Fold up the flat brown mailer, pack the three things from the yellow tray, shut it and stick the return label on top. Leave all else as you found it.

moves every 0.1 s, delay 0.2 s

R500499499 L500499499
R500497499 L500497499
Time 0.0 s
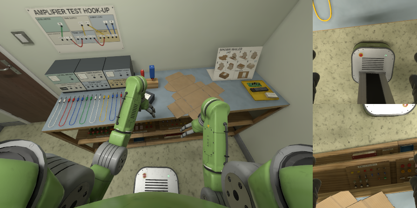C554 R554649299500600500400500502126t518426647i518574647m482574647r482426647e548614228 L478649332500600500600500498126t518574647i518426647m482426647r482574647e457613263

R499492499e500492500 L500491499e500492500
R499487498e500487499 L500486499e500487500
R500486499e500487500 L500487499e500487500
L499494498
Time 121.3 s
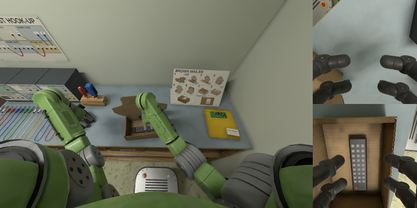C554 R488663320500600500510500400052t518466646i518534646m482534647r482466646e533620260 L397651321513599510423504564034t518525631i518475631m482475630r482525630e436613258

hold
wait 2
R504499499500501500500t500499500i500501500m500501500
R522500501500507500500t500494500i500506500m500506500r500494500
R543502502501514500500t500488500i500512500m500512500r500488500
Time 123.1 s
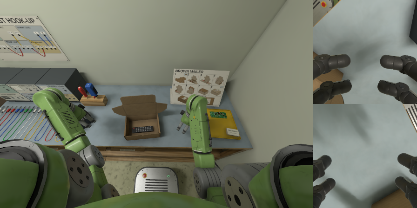C554 R547665321500600506443505418088t518448647i518552647m482552647r482448647e549625244 L397651321514599510423504564034t518525631i518475631m482475630r482525630e436613258

R556501497501519500500
R556501497502519500500
R556501496502519500500
R556501496502519500500
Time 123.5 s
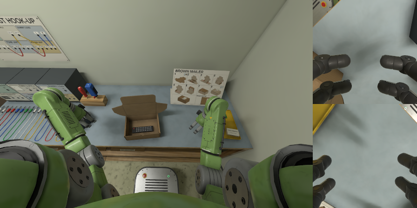C554 R572666320500600508422505438088t518448647i518552647m482552647r482448647e551626244 L397651321513599510423504564034t518525631i518475631m482475630r482525630e436613259

R556502496501519500500
R556501497501519500500
R556501497501518500500
R556501497502518500500
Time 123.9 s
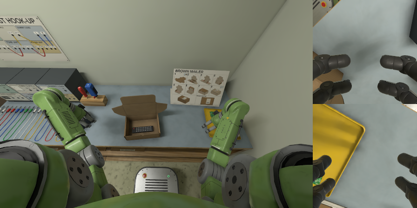C554 R592667319501600510410505458088t518448647i518552647m482552647r482448647e555627249 L397651321513599510423504564034t518525631i518475631m482475630r482525630e436613258

R556502496502519501500
R555502496502519501500
R555502496502519501500
R553505497502519501500
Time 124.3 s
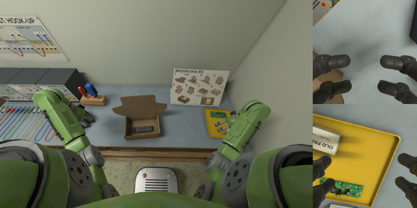C554 R617668317501599511401503486088t518448647i518552647m482552647r482448647e564627255 L397651321513599510423504564034t518525631i518475631m482475630r482525630e435613258

R545516497502519501500
R533526498502517501500
R518521498502511500500
hold
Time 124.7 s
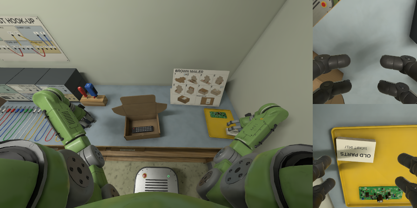C554 R636673316501599513401500512088t518448647i518552647m482552647r482448647e576627261 L397651321513599510423504564034t518525631i518475631m482475630r482525630e435613258

Re500505501
R499499499500500499500
hold
R500502500499500500500
